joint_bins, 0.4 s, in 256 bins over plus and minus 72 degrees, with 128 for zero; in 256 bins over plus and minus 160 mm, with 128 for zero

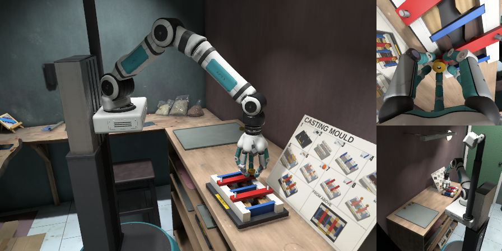R joints 34 47 84 0 49 -146, 574 -341 86, 1 0 -100, -38 93 0, 38, tips 0 -27 146, 25 -9 146, 16 22 147, -16 22 146, -26 -8 147. Torso joints 713. Base. Camera 295 -1234 584, 6 94 -33, 100 -7 -3

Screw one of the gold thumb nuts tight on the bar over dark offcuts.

128 128 128 128 129 104 44 128 132 128 124 129 128 125 123 128 131 124 128 133 130 128 128 128 128 128
